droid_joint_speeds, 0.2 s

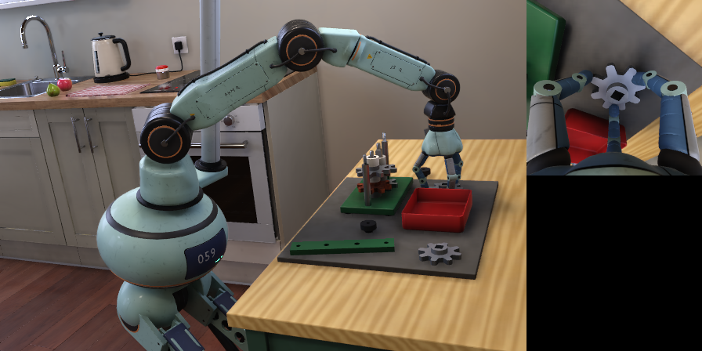R joints -39 49 63 -8 60 29, 477 402 26, 0 0 -100, 97 22 0, 60, tips 0 -43 147, 32 18 146, -31 17 146. Torso joints 161. Base. Camera 1054 -973 587, -61 73 -31, 79 60 -12

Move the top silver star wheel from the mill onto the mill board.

[0.00, -0.03, 0.01, 0.00, 0.02, 0.00, 0.53, 0.000, -0.030, 0.001, 0.027, 0.011, 0.001, -0.020, 0.011, -0.004, 0.000, 0.000, 0.000, 0.00]
